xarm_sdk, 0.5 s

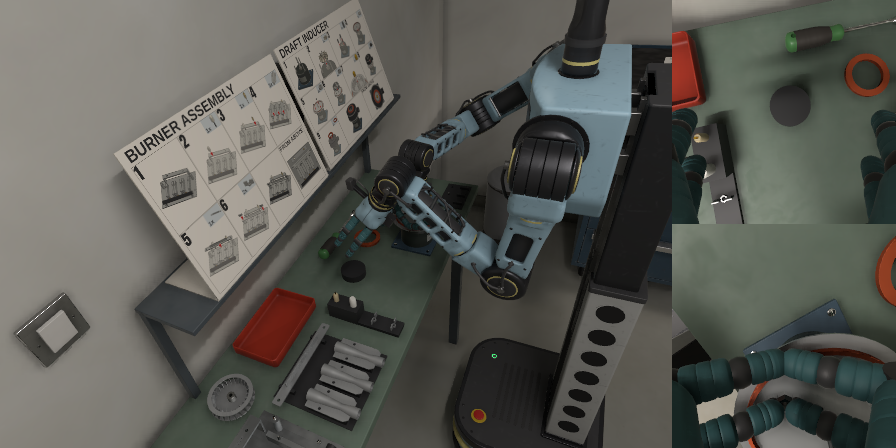R 376 23 86, 4 6 -100, 86 -50 0, 0, tips 19 -5 108, 19 6 108, -19 9 110, -19 -8 109. L 447 187 184, 48 -12 -87, -25 -97 0, 112, tips 19 66 131, 19 -66 131, -19 -66 131, -19 66 132. Base. Camera 49 920 876, 42 -66 -62, -89 -44 -13
right.set_servo_cartesian([375.7, 22.6, 85.8, -179.9, -4.2, 59.7])
right.set_gripper_position(0)
right.move_thumb(18.6, -4.9, 107.9)
right.move_index(18.6, 5.6, 107.9)
right.move_middle(-18.6, 8.6, 109.7)
right.move_ring(-18.6, -7.7, 109.4)
left.set_servo_cartesian([447.4, 186.5, 184.5, 179.8, -29.9, -14.2])
left.set_gripper_position(850)
left.move_thumb(18.5, 66.4, 131.4)
left.move_index(18.6, -66.0, 131.2)
left.move_middle(-18.6, -65.8, 131.1)
left.move_ring(-18.6, 65.9, 131.5)
base.move(0.0, 0.0, 0.0)

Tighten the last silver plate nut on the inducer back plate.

right.set_servo_cartesian([366.0, 23.7, 84.3, -180.1, -4.3, 83.3])
right.set_gripper_position(47)
right.move_thumb(18.6, -11.0, 108.8)
right.move_index(18.6, 11.8, 108.9)
right.move_middle(-18.6, 11.6, 108.6)
right.move_ring(-18.6, -11.8, 108.4)
left.set_servo_cartesian([447.3, 186.3, 184.6, 180.0, -29.9, -14.2])
left.move_thumb(18.5, 66.0, 131.2)
left.move_index(18.6, -66.4, 131.0)
left.move_middle(-18.6, -65.8, 131.2)
left.move_ring(-18.6, 65.6, 131.4)
base.move(-0.1, 0.0, 0.0)
